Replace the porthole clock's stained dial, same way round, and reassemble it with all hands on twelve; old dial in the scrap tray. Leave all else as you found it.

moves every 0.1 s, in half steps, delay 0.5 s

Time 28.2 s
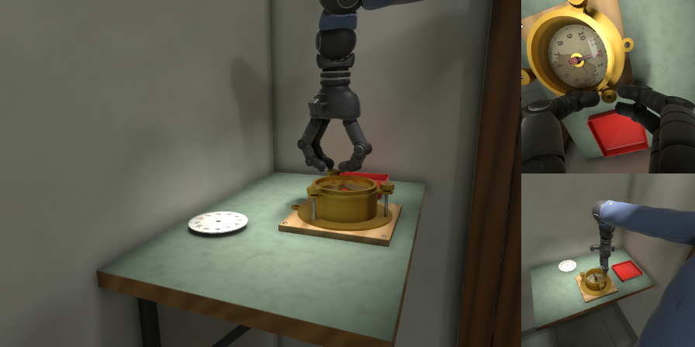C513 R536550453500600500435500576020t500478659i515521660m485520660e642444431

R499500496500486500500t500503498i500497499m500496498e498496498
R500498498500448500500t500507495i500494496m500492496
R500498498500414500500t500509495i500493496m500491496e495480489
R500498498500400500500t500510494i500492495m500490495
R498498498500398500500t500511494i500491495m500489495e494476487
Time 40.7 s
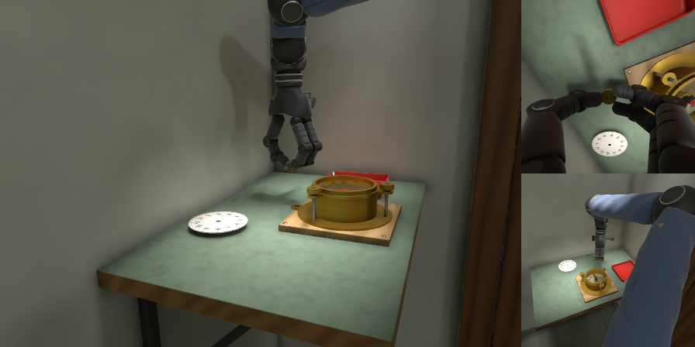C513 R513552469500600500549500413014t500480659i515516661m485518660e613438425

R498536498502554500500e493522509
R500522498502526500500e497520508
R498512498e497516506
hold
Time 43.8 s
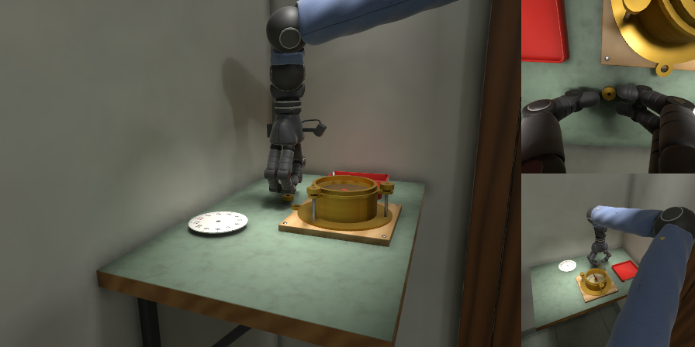C513 R513564469500600500457500410024t500476658i515523660m485522660e614449431

R563464435498586500500e578502508
R563484431498586500500e575514512
R563492431498586500500e573518511
R563496429498586500500e571520511
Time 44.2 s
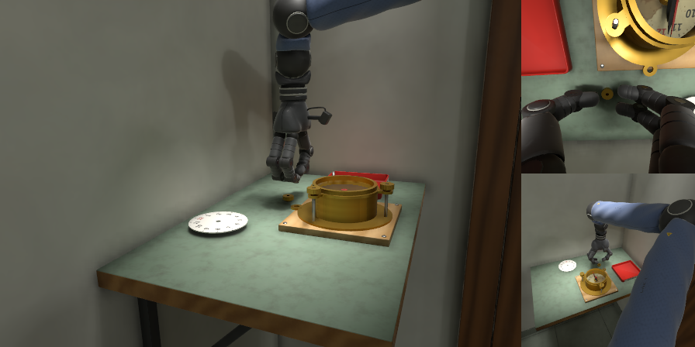C513 R518553464500600500438500422026t500475658i515523660m485523660e623439428

R565500430498586500500e570520507
R563500431498580500500e562492492
R563500431498576500500e561480483
R559498433498566500500e556468475
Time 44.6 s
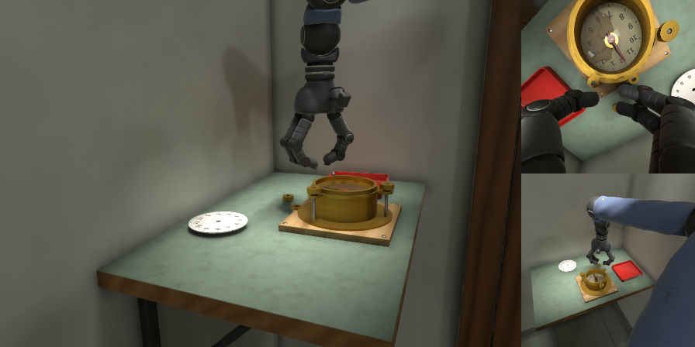C513 R531546450499600501404500471026t500475658i515524660m485523660e640440429

R556502437496556499500e550462468
R542502453496534499500e534462470
R526502471498516500500e520478482
R510502487e509492493
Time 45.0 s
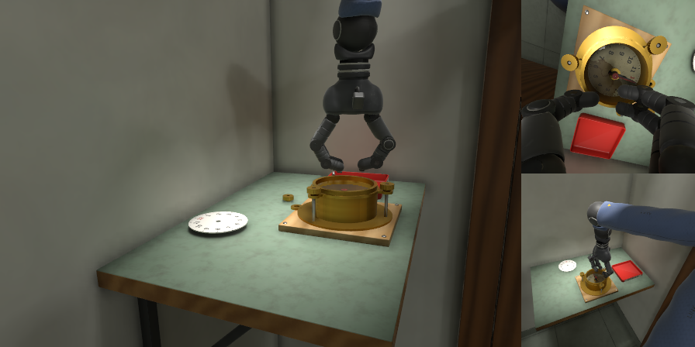C513 R545546437499600501405499530026t500475658i515524660m485523660e654438427

hold
hold
hold
hold
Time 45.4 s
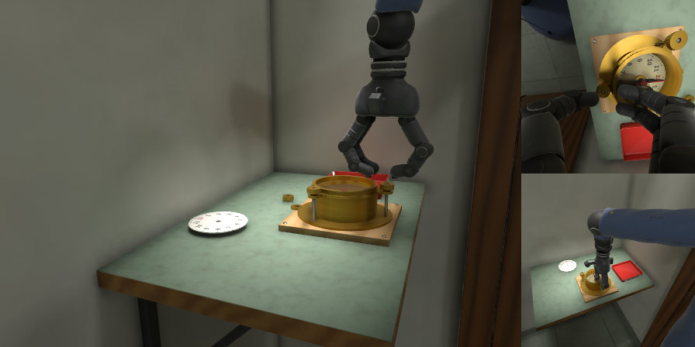C513 R555547425500600501420499560026t500475658i515524660m485523660e662431421

hold
hold
R498500498
R498502498
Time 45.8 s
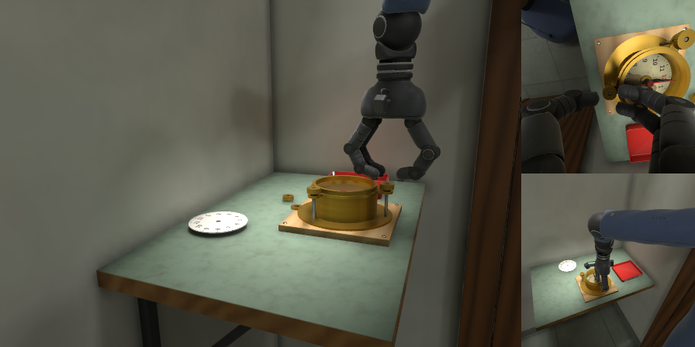C513 R556547425500600500421500561026t500475658i515524660m485523660e662430421

R500508498
R500512498
R498510498
R498508498t500505500i500496500m500496500
Ri500495500m500495500
Rt500505500m500495500
Rt500503500i500495500m500495500
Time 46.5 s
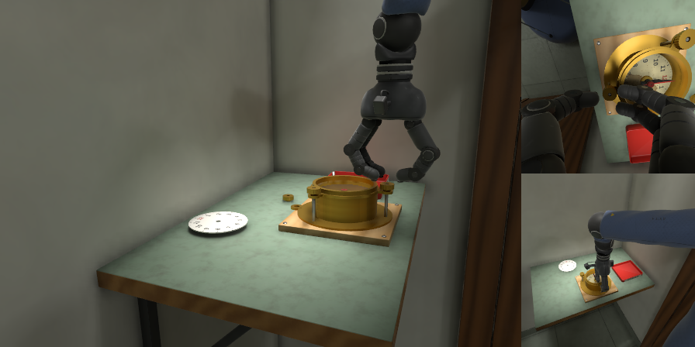C513 R556549425500600500421500561026t500475658i515524660m485523660e662431422

Rt500503500i500495500m500499500
Rt500503500i500501500
Rt500499500i500501499m500500499
R501498496500492498500t500502498i500496498m500495498
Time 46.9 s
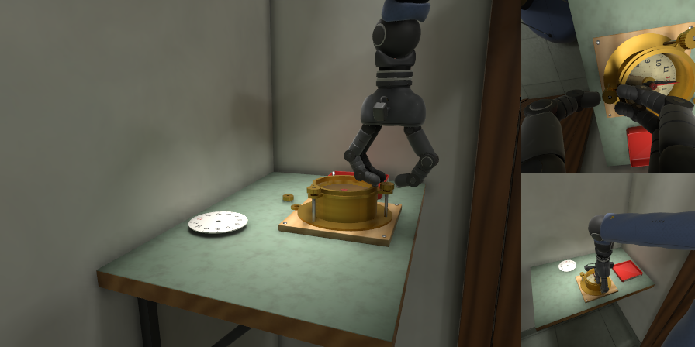C513 R556550425500600500421500561018t500479658i515520660m485520660e662432422

R500498498500458498500t500506496i500492497m500492496e499494496
R500498498500422500500t500508495i500490496m500490495
R501498496500404500500t500509495e501488492
R501498496500398500500t500510494i500489495m500489495
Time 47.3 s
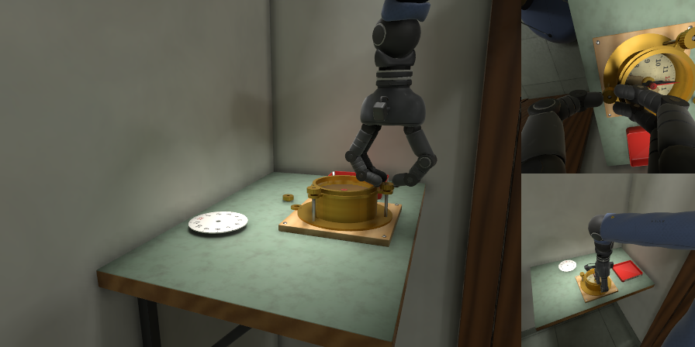C513 R556550425500600500421500561015t500482659i515519660m485519661e662432422

R501498496500396500500e495482489
R501498496500396500500
R501498496500398498500e493484489
R501498496500398498500
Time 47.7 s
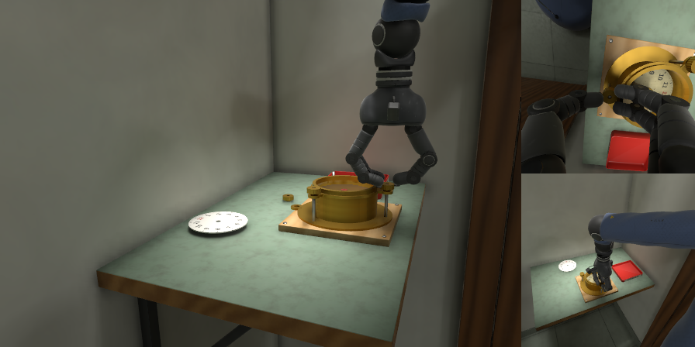C513 R556550425500600500402500520014t500482658i515518660m485519660e661430421

R501498494500398500500e495484489
R501498494500398500500
R501500494500398500500e493484489
R501500494500398500500
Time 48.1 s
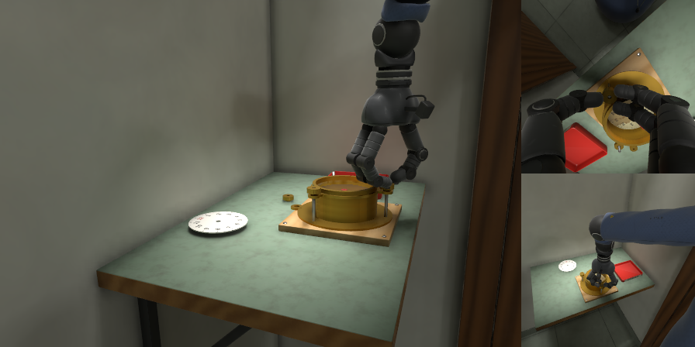C513 R556550426500600500414500449014t500481658i515518660m485518661e660426418

R501498496500398500500e494484487
R501500496500398500500
R501500496500396500500e492482487
R501500496500396500500
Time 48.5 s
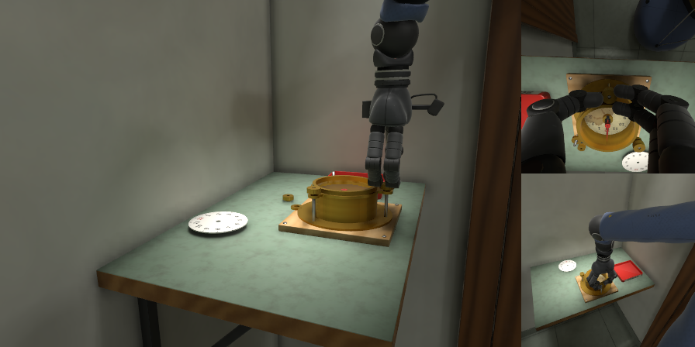C513 R556550426500600500471500404014t500481658i515517660m485517661e658422416

R501500496500398498500
R501500496500398500500e490482487
R501500496500398500500
R501500494500398500500
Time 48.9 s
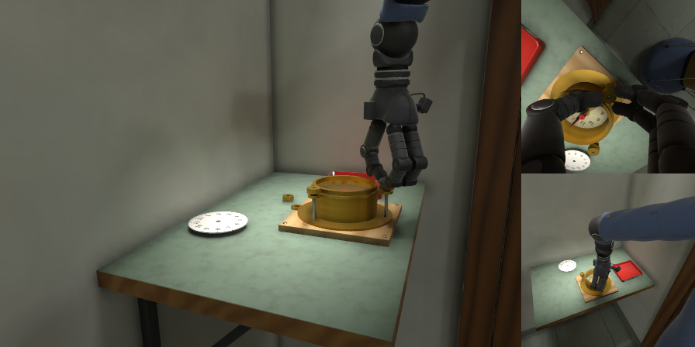C513 R555550426500600500542500409014t500480658i515517660m485517661e657418413

R501500494500396498500e488482486
R501500494500396500500
R501500494500398500500e488480482
R501500494500398500500
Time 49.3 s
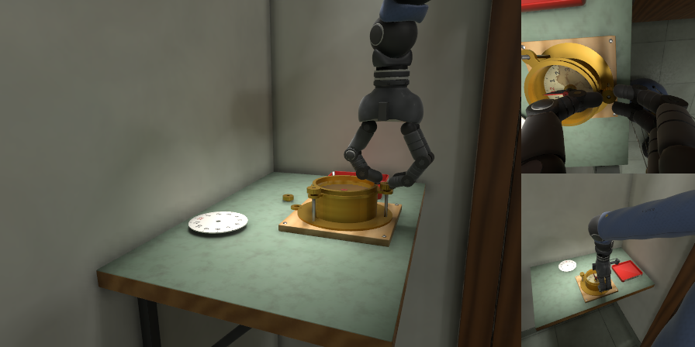C513 R555550426500600500592500461014t500480658i515517660m485517661e655414409

R501500494502398500500
R501500494500398500500e486482484
R501500494500398500500
R501500494500404498500t500509495i500493496m500493496
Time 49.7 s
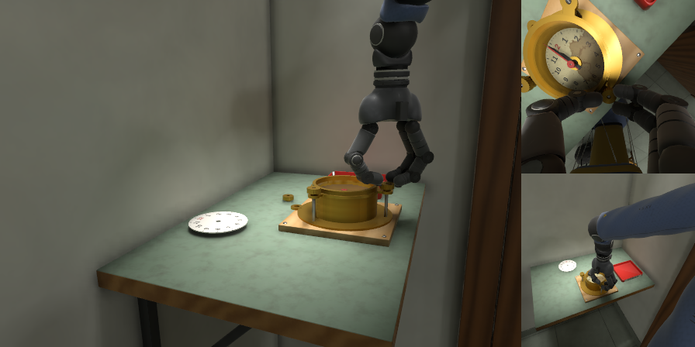C513 R555550425500600500594500533014t500480658i515517660m485517661e652410406

R501500494500438500500t500503499i500497499m500497499
R501500494500476500500t500499500i500501500m500501500e507512511
R501498496500496500500t500497500i500502500m500502500e514522520
R501498496500506500500t500495500i500503500m500503500e513522522
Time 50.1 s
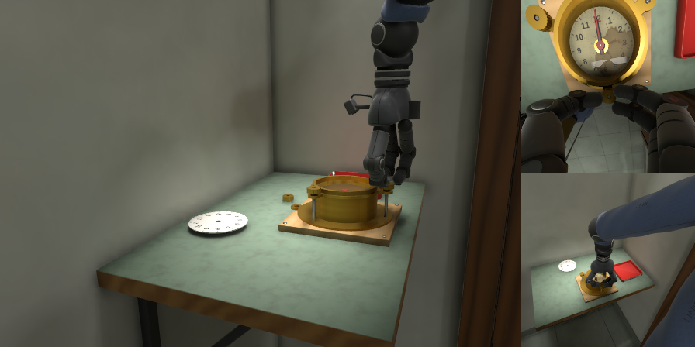C513 R555550425500600500548500588014t500481658i515517660m485517661e649405402

R499494496500540500500t500495500i500504500m500505500e514522520
R498492498500578500500i500505500
R498496500500598500500i500503500
R498496500500602500500e509522521
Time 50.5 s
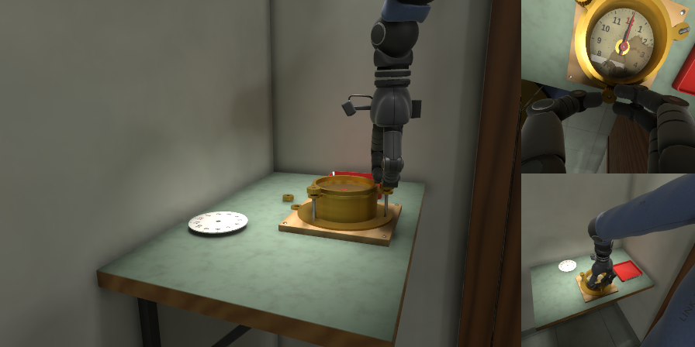C513 R556550425500600500522500597016t500480658i515519660m485518661e650406402

R498498500500600500500t500500501
R498498500502602500500
R498498500500602500500m500500499e510524519
R500496500500602500500
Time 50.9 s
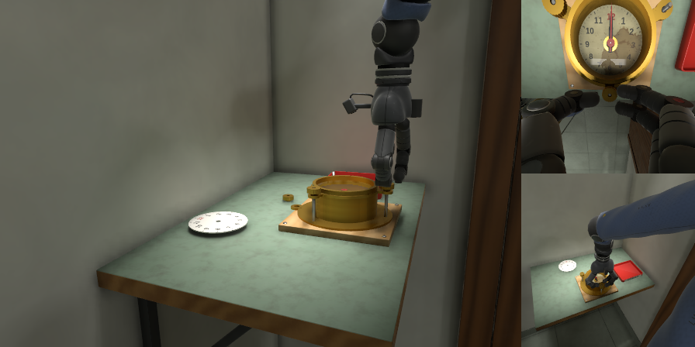C513 R556549425500600500564500577025t500475658i515523660m485523661e653410406

R500498498500602500500
R500498498500602498500e508524517
R500498498500602500500
R498498498500600500500e506520515
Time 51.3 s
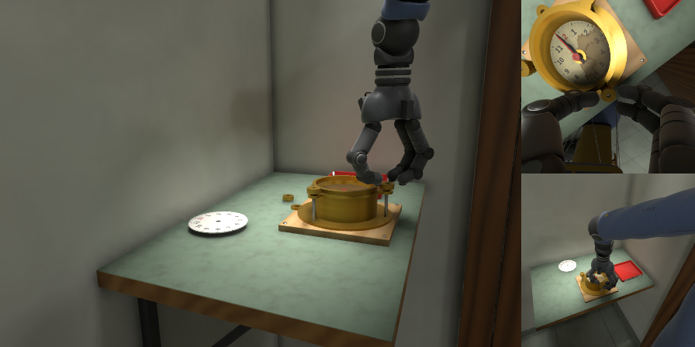C513 R556549425500600500599500515026t500475659i515523661m485523661e655414410

R500498498500602500500
R500498498500600500500e506520515
R500498498500600500500
R500498498500602500500
